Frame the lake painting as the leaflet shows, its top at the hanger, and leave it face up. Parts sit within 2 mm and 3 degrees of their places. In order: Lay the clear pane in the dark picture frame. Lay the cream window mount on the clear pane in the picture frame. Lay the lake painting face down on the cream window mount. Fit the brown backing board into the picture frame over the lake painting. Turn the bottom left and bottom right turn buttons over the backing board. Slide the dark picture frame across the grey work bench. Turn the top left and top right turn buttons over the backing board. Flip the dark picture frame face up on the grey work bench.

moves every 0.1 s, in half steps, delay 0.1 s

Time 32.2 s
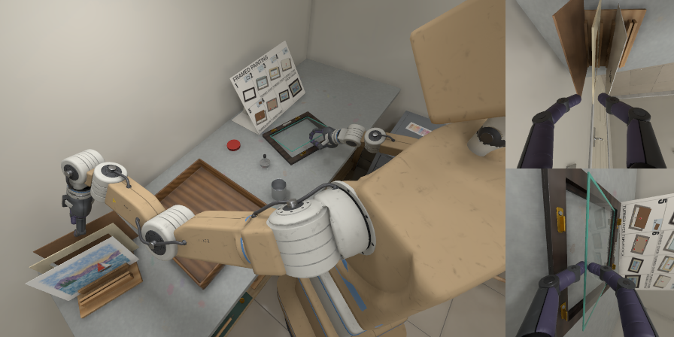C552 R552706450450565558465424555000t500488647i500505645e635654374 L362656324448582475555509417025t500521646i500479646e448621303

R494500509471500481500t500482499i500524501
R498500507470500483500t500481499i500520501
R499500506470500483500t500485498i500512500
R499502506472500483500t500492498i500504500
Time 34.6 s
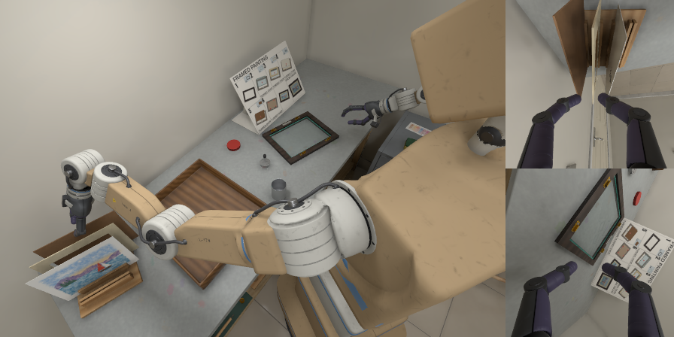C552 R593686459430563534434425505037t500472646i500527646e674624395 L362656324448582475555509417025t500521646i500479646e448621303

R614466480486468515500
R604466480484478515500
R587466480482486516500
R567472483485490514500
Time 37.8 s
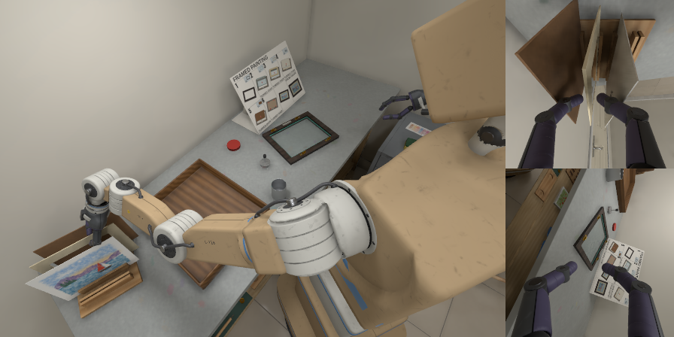C552 R623676453416553507447415504037t500473646i500527646e684612395 L363673324448582475554510417020t500519646i500482646e451628303

Rt500505500i500496500 Lt500495500i500505500
Rt500503499i500496499 Lt500495500i500505500
Rt500509497i500487496 Lt500495500i500505500
Rt500503499i500495499 Lt500495500i500505500
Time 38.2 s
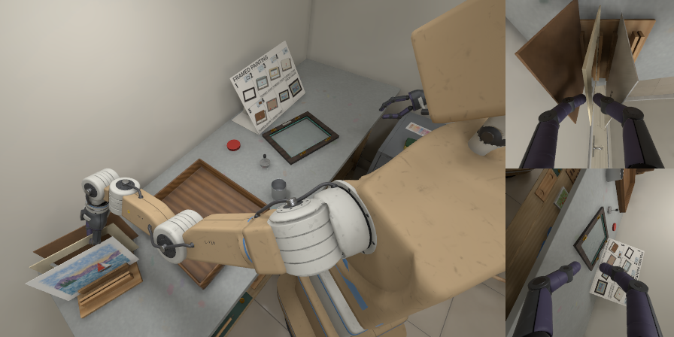C552 R623676453416553507447415504027t500478646i500522646e684612395 L363673324448582475554510417008t500512646i500488646e451628303

Rt500507498i500489497 Lt500495500i500505500
Rt500496502i500505502 Lt500495500i500505500
R494498492500498503500 L502492499t500495498i500507497
R479498486500496503500 L502480499t500484491i500524486
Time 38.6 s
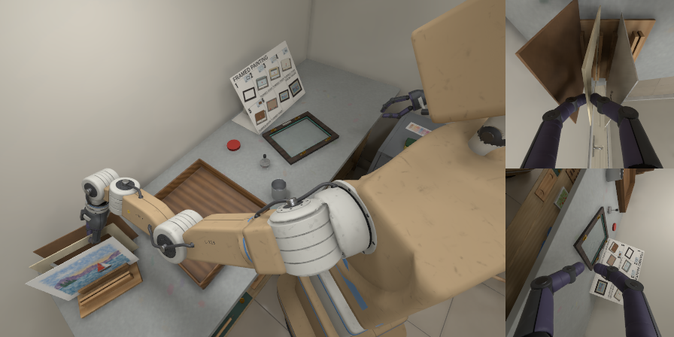C552 R623676453415553506447415504019t500481646i500517646e684613395 L363673324448582475554510417000t500508647i500491647e451628303

R457498475499492506500 L502458499t500474483i500538473
R433498460500486510500 L504434502t500472480i500540468
R417498449501482512500 L506412505497500500500t500472481i500541469
R409498445500482513500e482518503 L509394508496500498500t500473482
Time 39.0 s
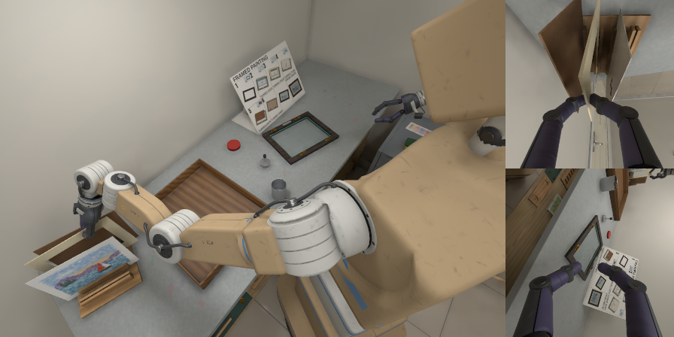C552 R612676447413549499451413501024t500479646i500520646e683615394 L363663325448581475554510417000t500505645i500493646e450626302

R408496444498484514500 L509384508495500496500
R407494442498484514500 L510380510494500495500
R407494439499482516500 L510378510494500495500
R409492438498482517500 L510380510492500496500
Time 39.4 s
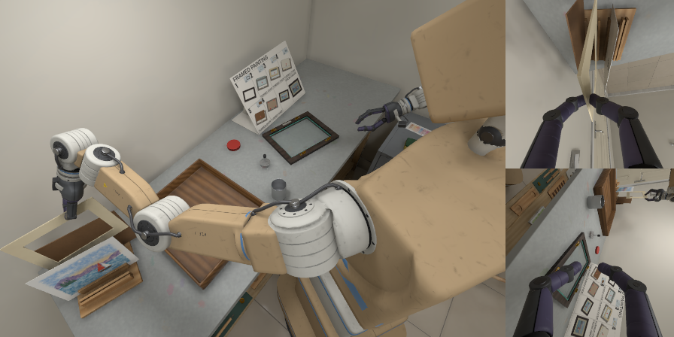C552 R592676434409540488460408496024t500479646i500520646e679619395 L364639327450582472554505416000t500505645i500493646e446615305

R412490438498486517500 L516404511498502504500
R411490434498486517500 L523434510510506517500
R414488434496486518500 L528468511521510529500
R410486432496486518500 L532490513530512537500
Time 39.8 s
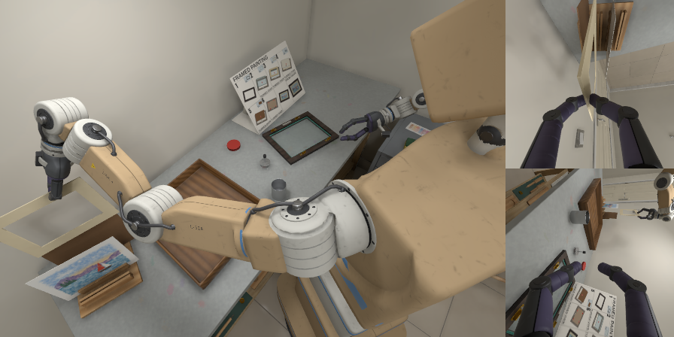C552 R572674420407528476472404494024t500479646i500520646e672626395 L367621330443579476551511415000t500505645i500493646e444607306

R414486434496488518500 L534502515533514541500
R415484433496488518500 L536504515532514543500
R417484432494488519500 L539506516533514545500
R417482432494488519500 L540506517532514546500
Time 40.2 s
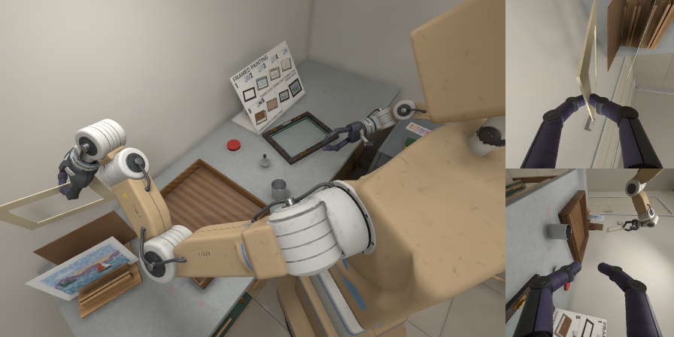C552 R553671406407515466486401496024t500479646i500520646e661634395 L373621335420560500533544417000t500505645i500493646e448625293

R422480436494490519500 L544504519526516545500
R430480440495492516500 L548504521522516546500e493464393
R447482452495494514500 L553504535517518540500e458396417
R467486469497496510500 L547506537511516529500e446368468
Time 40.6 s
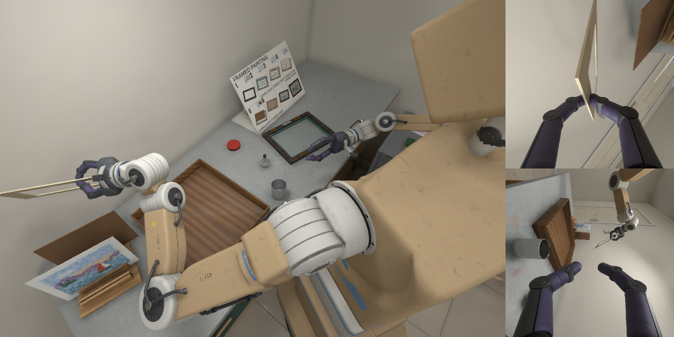C552 R536667392409501459499400500024t500479646i500520646e648640392 L382621341406528519504566425000t500505645i500493646e452630272

R484494485 L526506508506508518500e465402503
R489494488500500503500 L518502497505506514500e494496519
R490494487498500504500 L522504499502504513500e518576534
R490494487498498504500 L526506508502504516500e533606535
